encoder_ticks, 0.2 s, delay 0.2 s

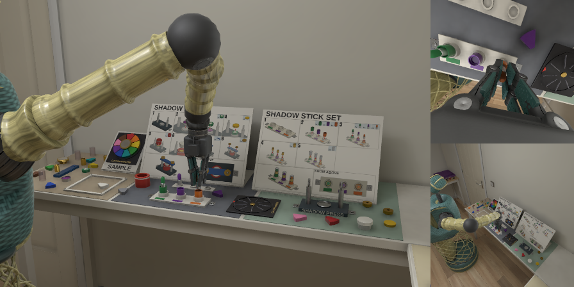R joints 135 46 34 118 -70 -60 25, 645 -269 82, -1 1 -100, 44 -90 -1, 11. Torso joints 575. Base. Camera -273 -1293 584, 67 69 -27, 71 -70 -1
3580,2571,2435,3392,1251,1369,2338,11,575,0,0,2048

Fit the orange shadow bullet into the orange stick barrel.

3573,2568,2429,3394,1243,1381,2343,9,575,0,0,2048
